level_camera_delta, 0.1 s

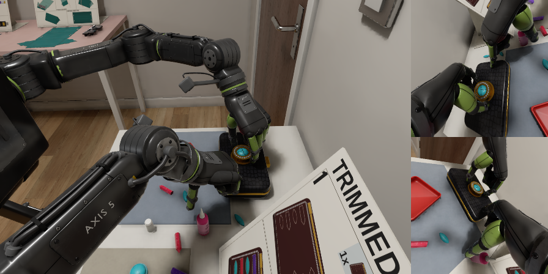R -2 426 318, 3 100 1, 85 -3 52, 73, tips 15 -12 123, 15 108 123, 6 43 75, -10 40 66, -21 39 60. L 68 415 423, 0 100 0, -55 0 84, 33, tips 15 -14 124, 15 -80 126, 7 -43 74, -10 -39 65, -22 -40 58. Base. Camera 475, -4 66 75, 100 5 0

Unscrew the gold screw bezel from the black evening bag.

R498506500499500502498t500500500i501500499m500500500r500500500l500500500 L500501499500529499497t500497500i500503500m500500500r500499501l501501501 B500500500
